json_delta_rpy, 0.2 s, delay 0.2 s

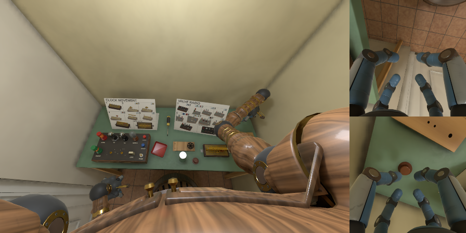R 545 -712 114, 1 0 -100, 50 86 0, 44, tips 0 -32 179, 32 0 178, 0 32 178, -31 0 179. L 214 390 35, 15 16 -98, -72 -66 -22, 59, tips 0 40 179, 39 0 179, 0 -39 179, -39 0 179. Base. Camera 103 -16 991, 53 -10 -84, -19 -98 0

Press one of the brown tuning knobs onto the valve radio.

{"right": {"position": {"x": 0.1, "y": -0.6, "z": -7.5}, "grip": 0.23}, "left": {"grip": 0.31}}
